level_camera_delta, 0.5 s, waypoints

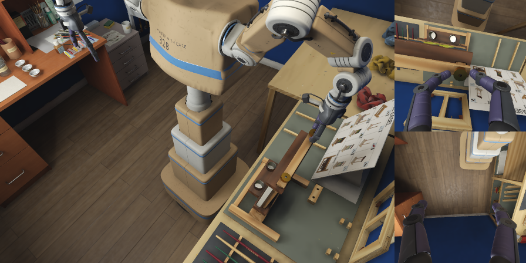R -453 558 840, 0 100 0, 73 0 -68, 126, tips 0 -74 146, 0 74 147. L 336 699 525, -10 99 7, 43 -2 90, 36, tips 0 27 146, 0 -26 147. Base. Camera 1100, -5 79 62, 100 6 0

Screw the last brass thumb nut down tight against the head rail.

R500500500 L500500499504462497499t500500500i500500500
